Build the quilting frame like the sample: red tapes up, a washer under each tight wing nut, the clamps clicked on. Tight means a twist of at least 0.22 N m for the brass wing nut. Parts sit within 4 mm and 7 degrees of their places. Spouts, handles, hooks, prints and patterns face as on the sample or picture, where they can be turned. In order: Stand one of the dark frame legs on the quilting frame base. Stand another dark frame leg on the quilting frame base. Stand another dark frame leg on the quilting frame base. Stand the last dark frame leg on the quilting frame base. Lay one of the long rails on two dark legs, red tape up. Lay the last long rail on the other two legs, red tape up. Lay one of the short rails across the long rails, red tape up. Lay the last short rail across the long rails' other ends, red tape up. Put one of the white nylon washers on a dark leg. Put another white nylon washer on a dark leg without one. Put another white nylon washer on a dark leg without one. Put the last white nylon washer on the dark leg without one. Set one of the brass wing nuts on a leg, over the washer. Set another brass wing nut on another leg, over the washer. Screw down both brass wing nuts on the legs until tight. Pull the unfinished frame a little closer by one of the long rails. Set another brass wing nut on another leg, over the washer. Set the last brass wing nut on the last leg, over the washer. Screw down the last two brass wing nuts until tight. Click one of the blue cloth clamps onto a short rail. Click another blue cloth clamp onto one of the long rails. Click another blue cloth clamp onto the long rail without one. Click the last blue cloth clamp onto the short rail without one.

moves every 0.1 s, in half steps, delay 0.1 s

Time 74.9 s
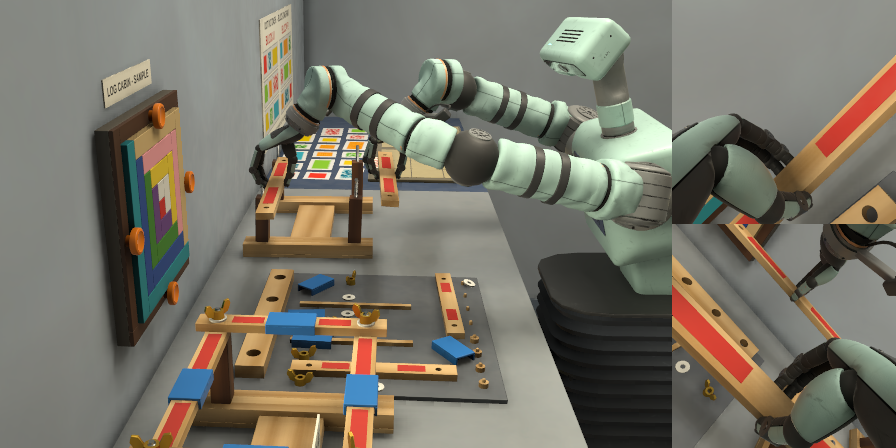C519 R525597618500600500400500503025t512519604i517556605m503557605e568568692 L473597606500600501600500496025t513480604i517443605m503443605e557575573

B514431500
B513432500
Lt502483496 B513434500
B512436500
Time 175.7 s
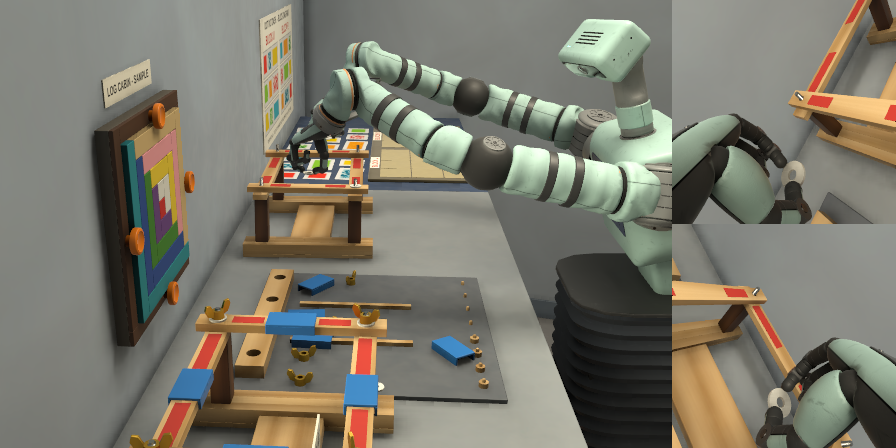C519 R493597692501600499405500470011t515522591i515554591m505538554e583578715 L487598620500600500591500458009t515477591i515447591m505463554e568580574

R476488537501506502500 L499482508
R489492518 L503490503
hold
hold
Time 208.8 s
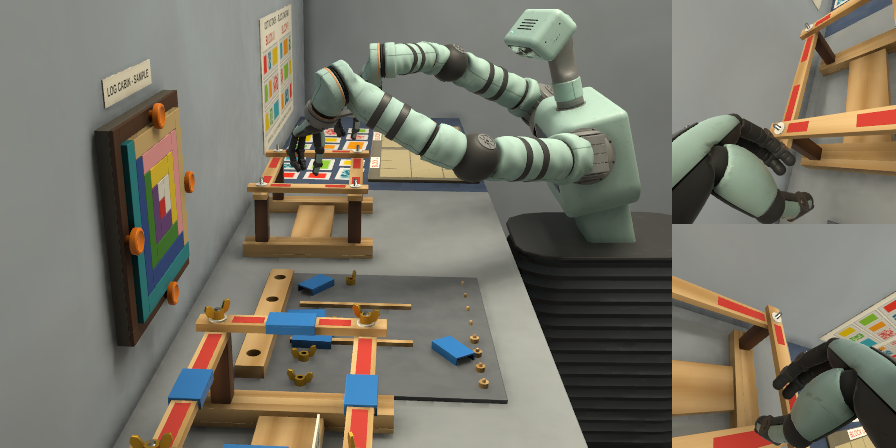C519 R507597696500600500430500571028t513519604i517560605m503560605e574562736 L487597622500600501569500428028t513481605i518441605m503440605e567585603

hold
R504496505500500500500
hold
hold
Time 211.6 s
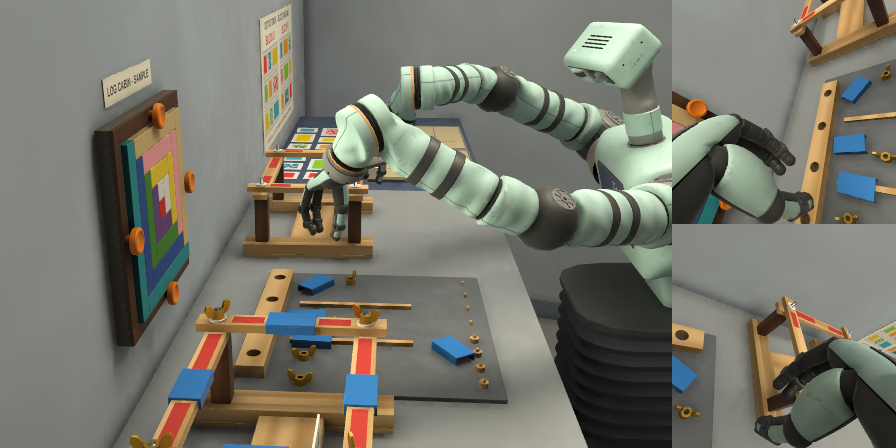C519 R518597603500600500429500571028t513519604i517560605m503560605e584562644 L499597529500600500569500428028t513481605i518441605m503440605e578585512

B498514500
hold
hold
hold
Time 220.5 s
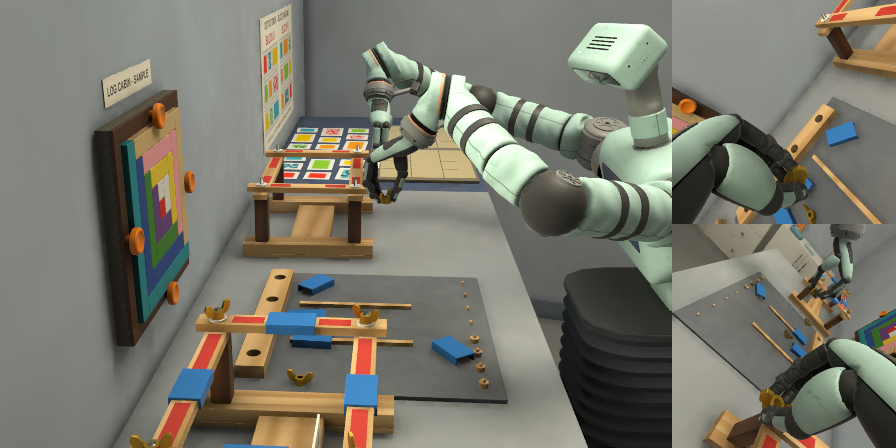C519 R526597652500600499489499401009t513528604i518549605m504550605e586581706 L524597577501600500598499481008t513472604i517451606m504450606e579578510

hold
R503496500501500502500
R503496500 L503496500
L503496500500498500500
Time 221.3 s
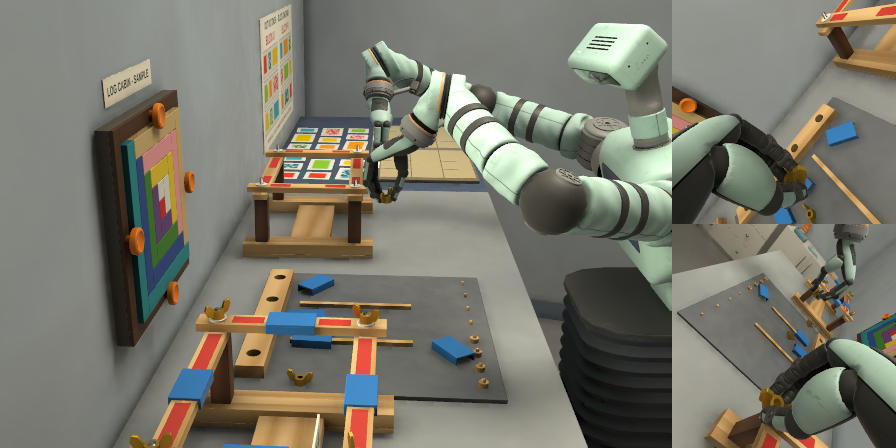C519 R526597652500600499489499401009t513528604i518549605m504550605e586581705 L524596576501600500598499482008t513472604i517451606m504450606e579578510

hold
B501497500
Li500508497m500505498 B503489500
R503498503 B506477500
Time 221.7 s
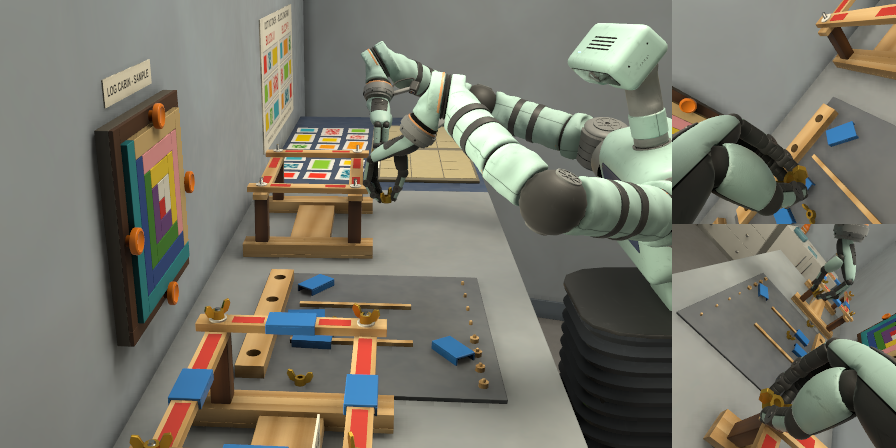C519 R526597652499600500489500401009t513528604i518549605m504550605e586581708 L524596577501600500598499482008t513472604i517451606m504450606e578578512

B509466499
R502500514499500498500 B511456499
B513448499
B515443499
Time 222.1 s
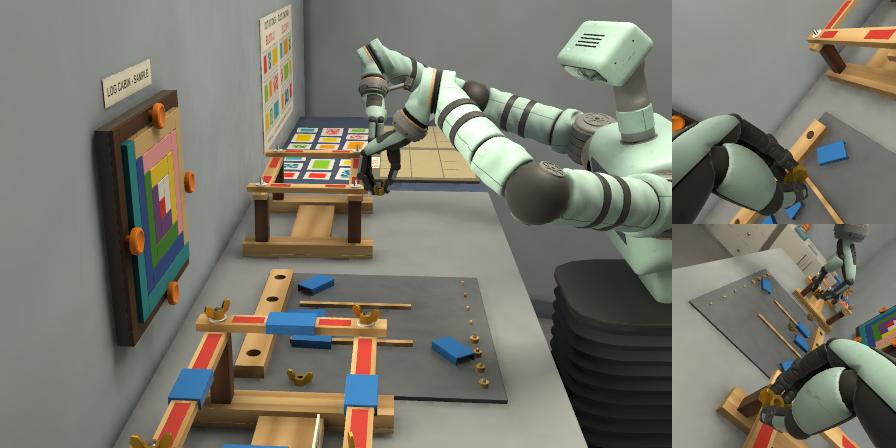C519 R522597670500600500489500401009t513528604i518549605m504550605e582581727 L520597595501600500598499482008t513472604i518452605m503451605e574578531

B516441499
B515440499
B514442499
B514447499
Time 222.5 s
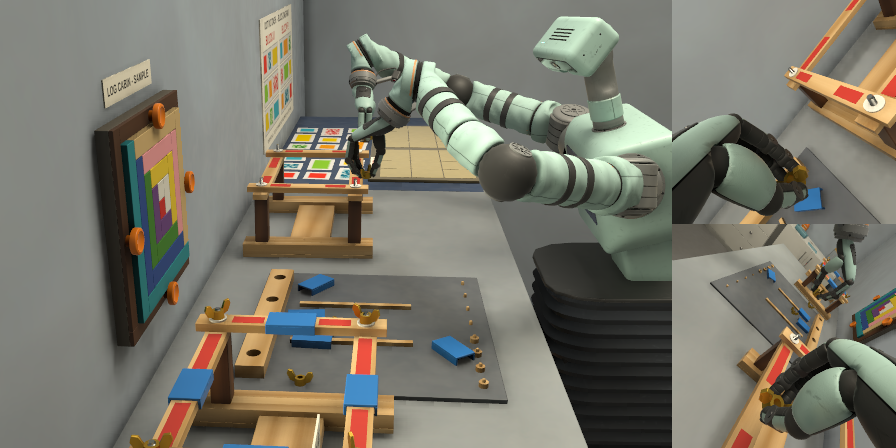C519 R517597697500600500489500401009t513528604i518549605m504550605e577581754 L515597622501600500598499482008t513472604i518452605m503451605e569578558

B512455499
B509463499
B507474499
B504486499
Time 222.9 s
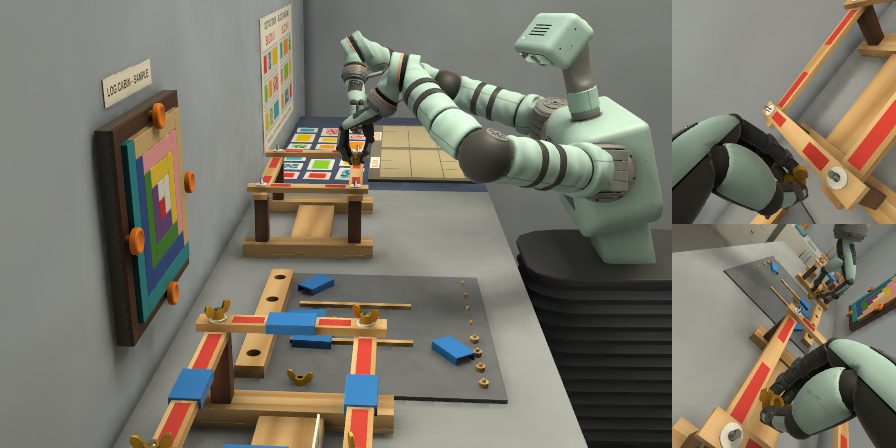C519 R514597718500600499488499401009t513528604i518549605m504550605e574580771 L511597642501600499598499481008t513472604i518452605m503451605e566578575

R503496492
hold
hold
hold
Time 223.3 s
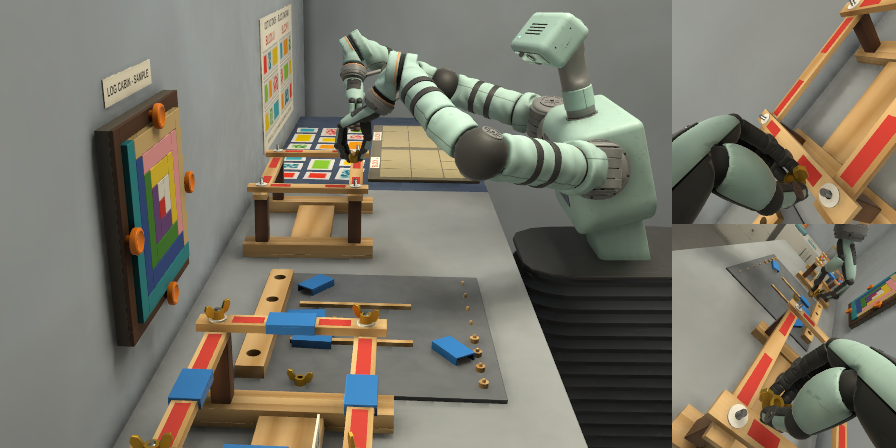C519 R514597719500600500488500401009t513528604i518549605m504550605e574581772 L511596643501600500598499481008t513472604i518452605m503451605e566578576

hold
hold
hold
hold
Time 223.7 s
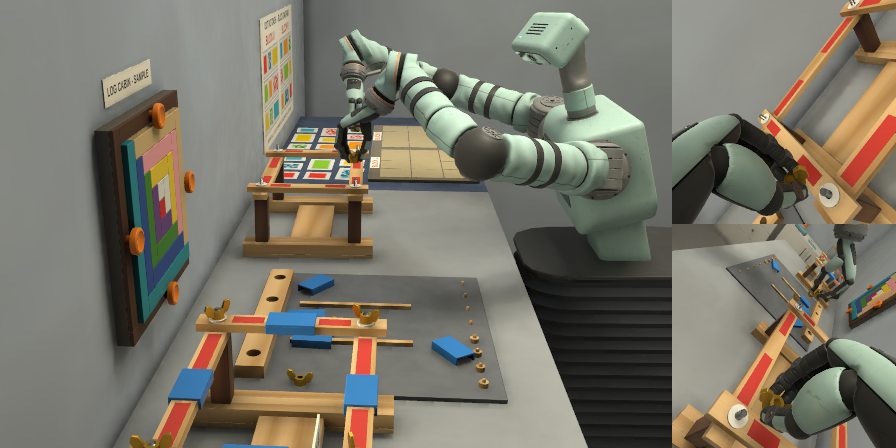C519 R513597720500600499488499401009t513528604i518549605m504550605e574581772 L511597644501600500598499481008t513472604i518452605m503451605e565578577

R504496499500496500500 L503496497500484500500
R504498499500494500500 L502498499500468500500
R504498502500492500500 L501498502500464500500
R504496502500492500500 L503498500500464500500
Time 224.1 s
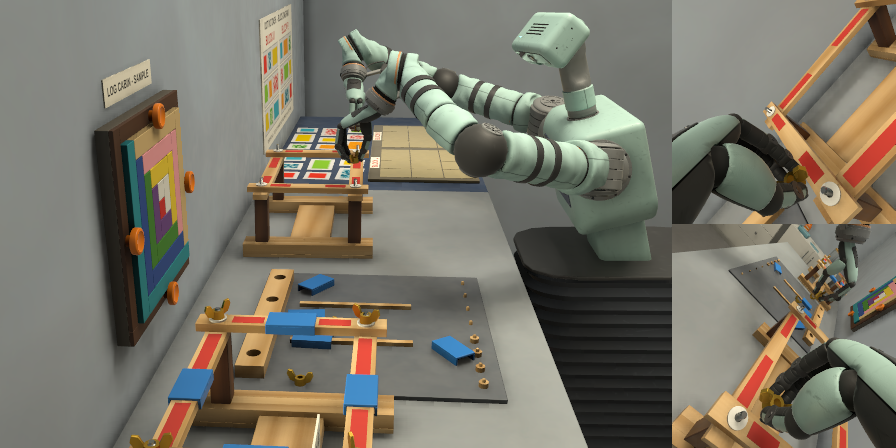C519 R514597719500600500491500400009t513528604i518549605m504550605e574581771 L511597644501600500600499497008t513472604i518452605m503451605e565575579

R504496499500492500500 L503498500498464501500
R504496499501492502500 L503496500498464501500
R506496500501494502500 L502496499500464500500
R506498500500494500500 L504498499500464500500
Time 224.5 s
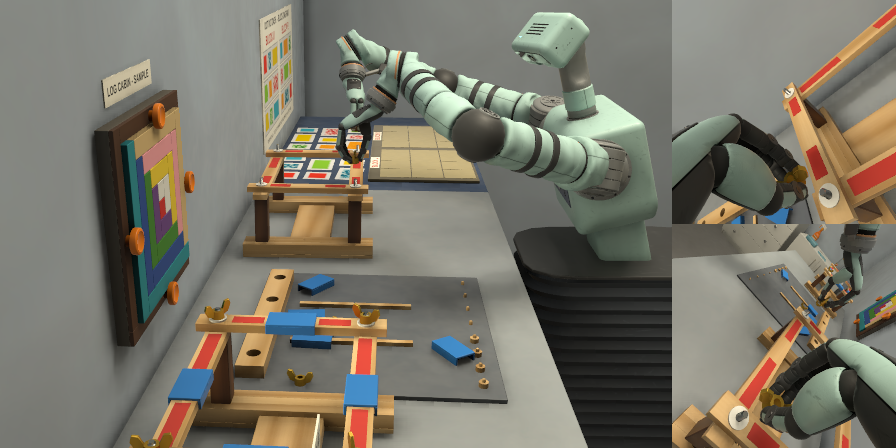C519 R514597719500600500498500400009t513528604i518549605m504550605e573581771 L511597644501600500597499525008t513472604i518452605m503451605e565569584

R503498500500492500500 L503498500500464500500
R503498500500492500500 L503496500500464500500
R504496499500492500500 L503496500498464501500
R504496499500492500500 L503496500498464501500
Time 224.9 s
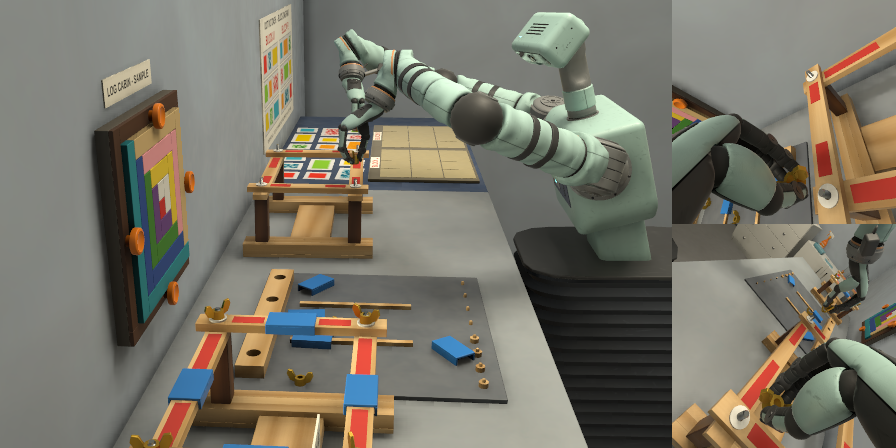C519 R514597720500600500503500400009t513528604i518549605m504550605e572581769 L511597644501600500586499551008t513472604i518452605m503451605e565562590

R504498499500492500500 L504498499500464500500
R506498500500492500500 L504498499500464500500
R506496500501492502500t503510497 L503498500500464500500
R504496499501494502500 L503498500500464500500e507466547
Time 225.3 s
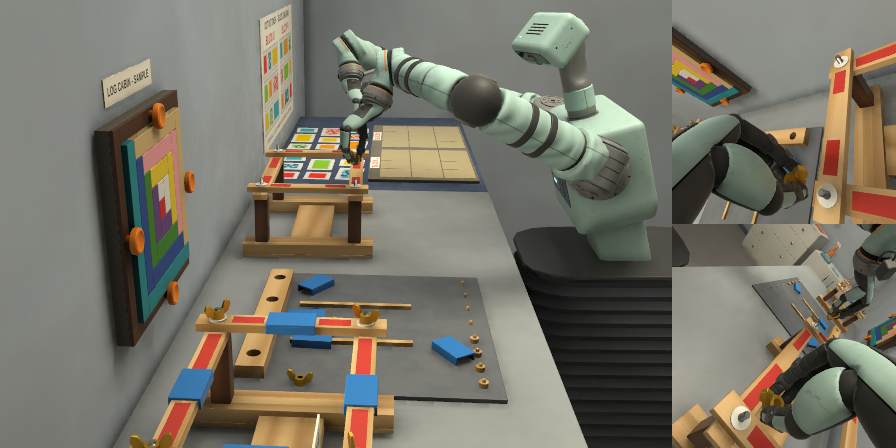C519 R515597720500600500510500400009t513528604i518549605m504550605e572580768 L511597644500600500569499573008t513472604i518452605m503451605e566556597

R504498499500494500500 L502498499500464500500e515458551
R504498499500492500500 L502496499498464501500e515462553
R504500499 L504496499498464501500e513470555
R504504499 L504496499500464500500
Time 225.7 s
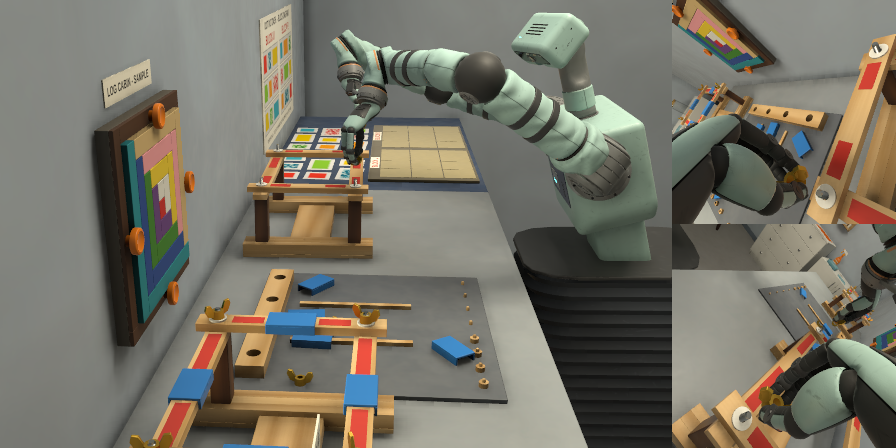C519 R515597720500600500515500401009t514528604i518549605m504549605e571580767 L511597644500600500545500589008t513472604i518452605m503451605e570546608

R503508500 L502498499500464500500
R502506499 L502498499500466500500
R503506497t500510497m500497499 L503508500500474500500t500490497m501505497e500500540
R504504499 L504516499498482501500e498502531
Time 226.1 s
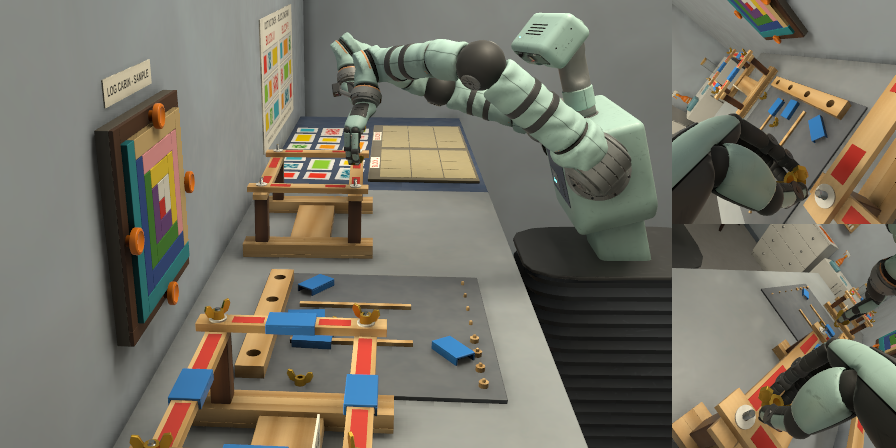C519 R515599720500600500515500401009t514528604i518549605m504549605e571582768 L511598644500600500520500598008t513472604i518452605m503451605e571545617

L503508497e496506517
L503500497500498500500
hold
hold
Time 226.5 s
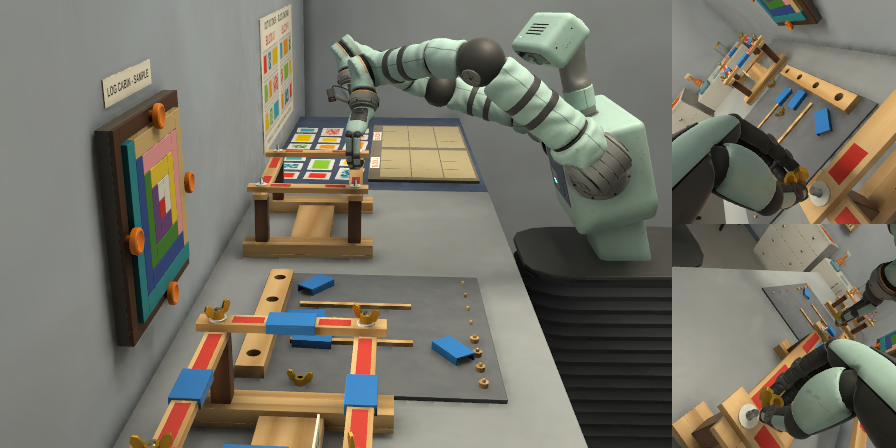C519 R515600720500600500515500401009t514528604i518549605m503549605e571582768 L511600644500600500514500599008t512473604i518452605m504451605e571545619

hold
hold
L503498497
L502498496
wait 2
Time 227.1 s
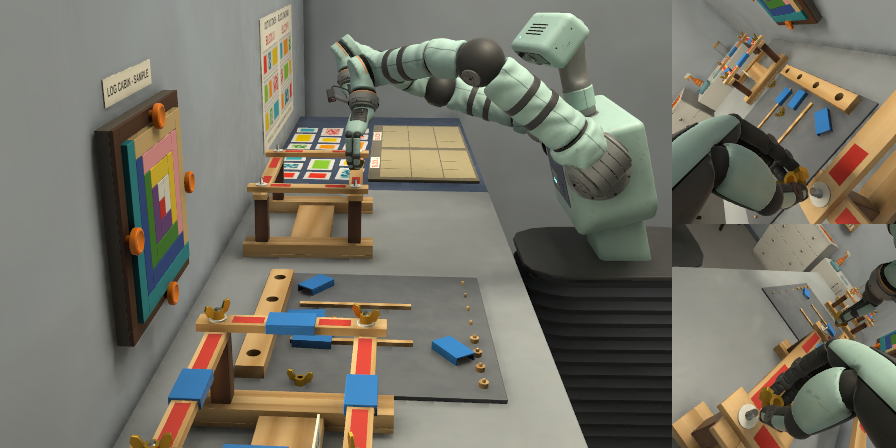C519 R515600720500600500515500401009t514528604i518549605m503549605e571582768 L511600644500600500514500599008t512473604i518452605m504451605e571545618

hold
R503506497 L506514500
R503516497 L505530503
R502520499 L503524500503500500500
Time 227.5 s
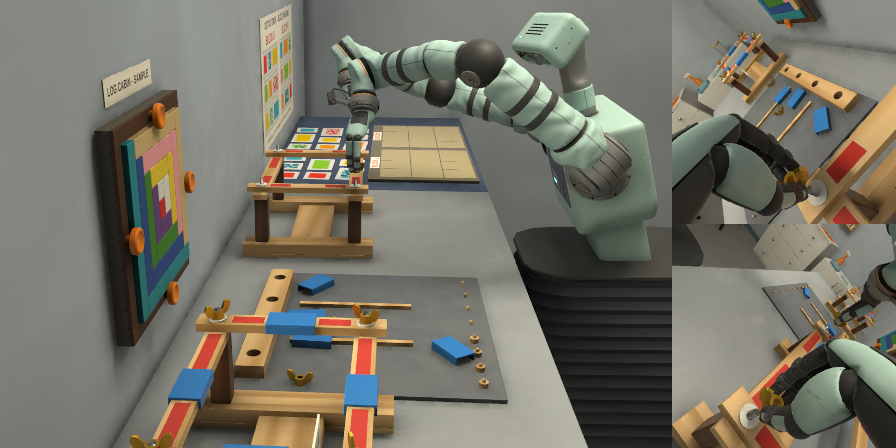C519 R515602720500600500515500401009t514528604i518549605m503549605e571584769 L511604644500600500514500599008t512473604i518452605m504451605e570546618

R503518500 L502512499t502489497
R504512499 L503508497500500500500
R504506499 L504506499
R503506497 L504504499
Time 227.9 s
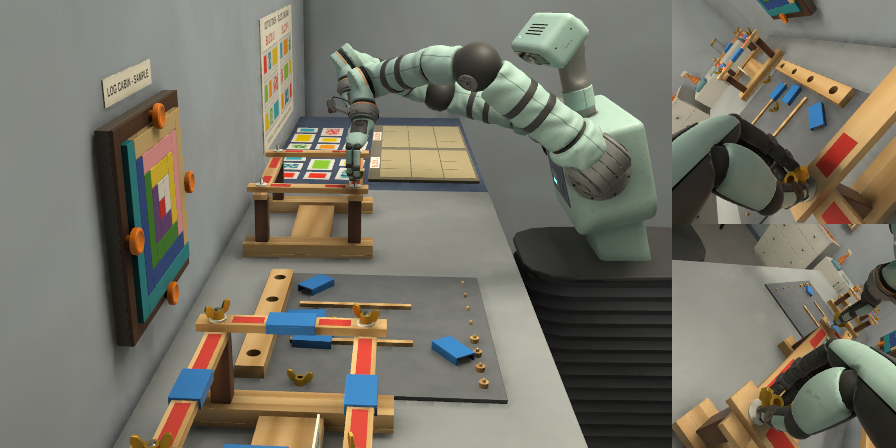C519 R515606720500600500515500401009t514528604i518549605m503549605e572586770 L511607644500600500514500599008t513473605i518452605m504451605e569547618

R502508499
R502504499t500509497
L502496499
hold
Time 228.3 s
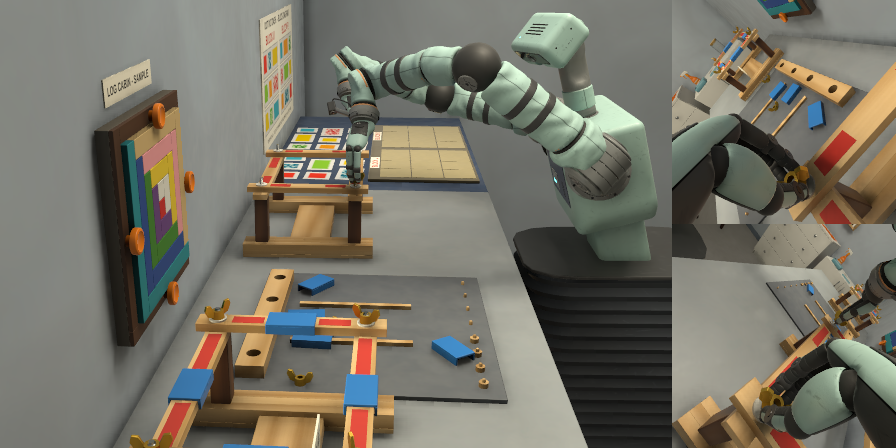C519 R515607720500600500515500401009t513528604i518549605m503549605e572587770 L511607644500600500514500599008t513473605i518452605m504451605e569547618

hold
R503500497t500507498i500495498m500498499 L503500497t500491498i499505499m500503499
R503504497t500502499i500498499m500499499 Lt500497499i500502499m500501499
Rt500499500i500501500m500501500 L502500499t500501500i500499500m500499500
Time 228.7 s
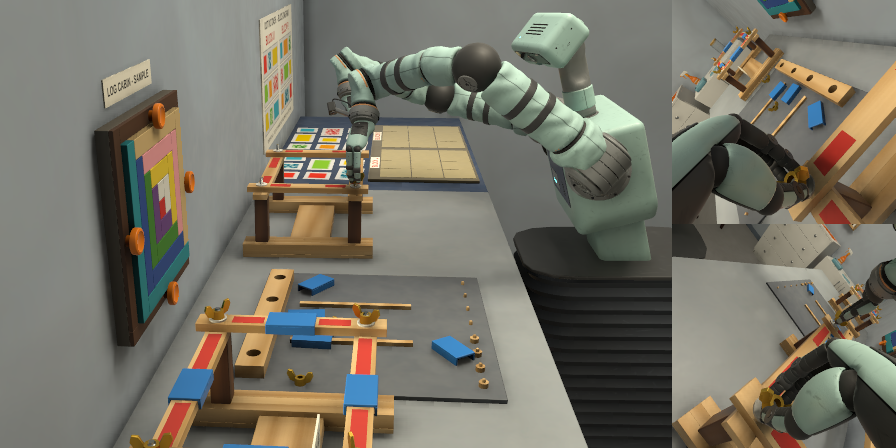C519 R515608720500600500515500401009t513528604i518549605m503549605e572587770 L511608644500600500514500599009t513473605i518451606m504451605e569547618

Rt500499500i500502500 Lt500501500
R506492500500500506500t500498500i500502500m500502500 L504494499501500504500t500502500i500498500m500498500e504496507
R507490499499500511500t500498500i500503500m500503500 L507492499501500507500t500502500i500498500m500497500e508490506
R507490499502500514500t500496500i500504500m500505500 L508492501499500508500t500505500i500494500m500495500e507492505
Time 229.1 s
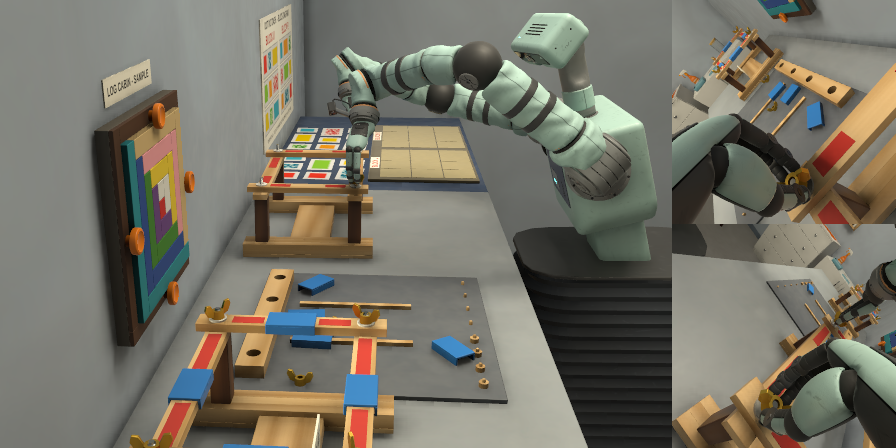C519 R515608720496600500515500401014t513525604i518552605m503552605e573588772 L511607644497600501514500599014t513475605i518449605m504449605e570545618

R507492499502506511500t500497500i500505500 L506494498501508507500t500503500i500494500e506492498
R505496496498540501500i500503500 L503496497499544498500
R502496496493576492500 L500496497498580491500
R499496496494590490500 L500496494498596491500t500499500
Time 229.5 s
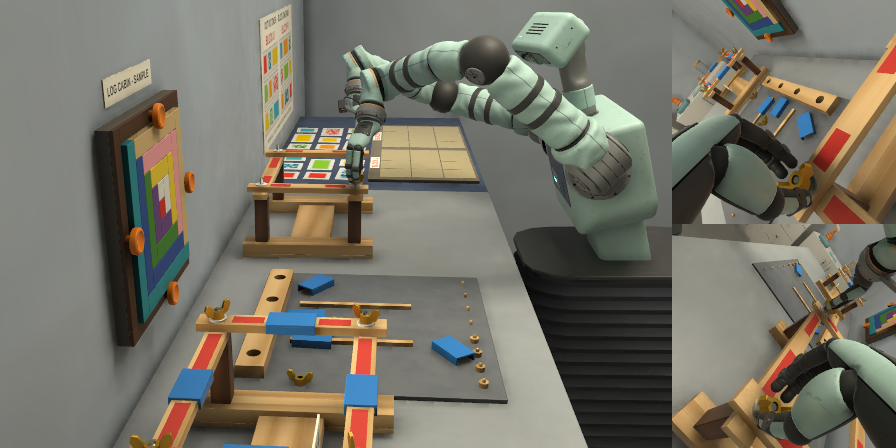C519 R515607720494600501484500401021t513523604i518556605m503556605e577588778 L512607644498600501545500589021t513478605i518444606m504445605e572544610

R499496496495594488500 L500496494499600496500
R500496494496594493500 L502498496500602500500
R500496494499594498500 L500498497501600502500
R499496496500594500500 L500498497503600500500
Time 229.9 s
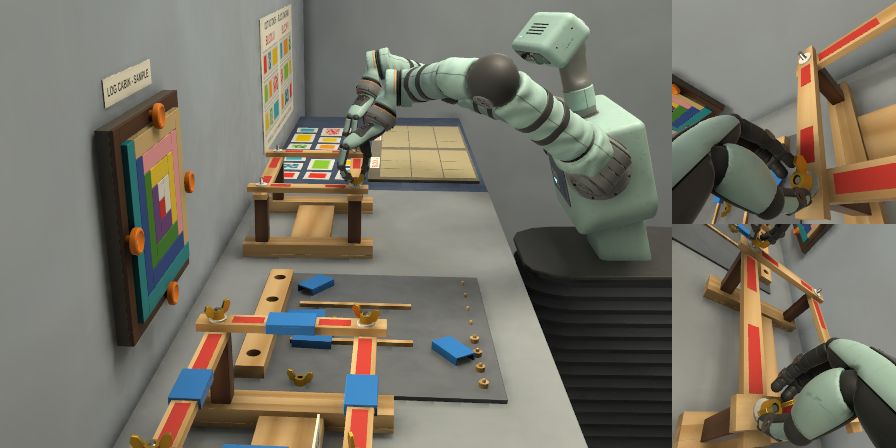C519 R515607719500600501423500437022t512522604i518556605m503556605e583581784 L511607644500600500595500531021t513477605i518443606m504445605e572552587

R499496496500594500500 L500498497502600499500
R499496498498594501500 L499498498502602499500i500501500
R499496498498594501500t502501500 L499498498503602500500t499500499m500499500
R499496498500596500500 L500498500503600500500
